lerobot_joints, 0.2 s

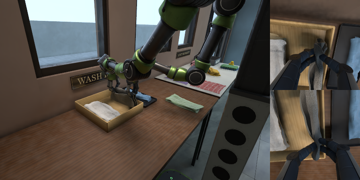R joints -20 5 99 36 -87 114, 481 -10 110, 3 0 -100, -1 -100 0, 2, tips 0 -2 144, 12 17 146, -12 16 145. L joints -15 32 57 39 -78 99, 648 -1 93, 5 0 -100, -1 -100 0, 4, tips 0 18 143, 12 -3 148, -12 -2 146. Torso joints 711. Base. Camera -102 675 546, 57 -71 -41, -77 -64 4
{"right_j1.pos": -19.8, "right_j2.pos": 5.4, "right_j3.pos": 99.5, "right_j4.pos": 36.4, "right_j5.pos": -87.4, "right_j6.pos": 113.7, "right_grip.pos": 1, "right_thumb_x.pos": 0.0, "right_thumb_y.pos": -2.1, "right_thumb_z.pos": 143.7, "right_index_x.pos": 11.5, "right_index_y.pos": 17.2, "right_index_z.pos": 146.0, "right_middle_x.pos": -11.5, "right_middle_y.pos": 16.5, "right_middle_z.pos": 145.4, "left_j1.pos": -15.2, "left_j2.pos": 32.4, "left_j3.pos": 57.5, "left_j4.pos": 38.7, "left_j5.pos": -78.3, "left_j6.pos": 99.2, "left_grip.pos": 3, "left_thumb_x.pos": 0.0, "left_thumb_y.pos": 18.2, "left_thumb_z.pos": 142.7, "left_index_x.pos": 11.5, "left_index_y.pos": -3.2, "left_index_z.pos": 147.6, "left_middle_x.pos": -11.5, "left_middle_y.pos": -2.1, "left_middle_z.pos": 145.7, "t1.pos": 710.7, "forward.pos": 0.0, "left.pos": 0.0, "turn_left.pos": 0.0}

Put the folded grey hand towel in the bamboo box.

{"right_j1.pos": -21.0, "right_j2.pos": 5.4, "right_j3.pos": 98.7, "right_j4.pos": 35.6, "right_j5.pos": -85.6, "right_j6.pos": 114.4, "right_grip.pos": 0, "right_thumb_x.pos": 0.0, "right_thumb_y.pos": 22.4, "right_thumb_z.pos": 127.0, "right_index_x.pos": 11.5, "right_index_y.pos": -5.7, "right_index_z.pos": 136.2, "right_middle_x.pos": -11.5, "right_middle_y.pos": -4.1, "right_middle_z.pos": 136.8, "left_j1.pos": -14.7, "left_j2.pos": 32.4, "left_j3.pos": 56.6, "left_j4.pos": 38.9, "left_j5.pos": -78.0, "left_j6.pos": 98.2, "left_grip.pos": 0, "left_thumb_x.pos": 0.0, "left_thumb_y.pos": -5.4, "left_thumb_z.pos": 132.1, "left_index_x.pos": 11.5, "left_index_y.pos": 20.7, "left_index_z.pos": 133.2, "left_middle_x.pos": -11.5, "left_middle_y.pos": 17.9, "left_middle_z.pos": 133.6, "t1.pos": 710.7, "forward.pos": 0.0, "left.pos": 0.1, "turn_left.pos": 0.0}
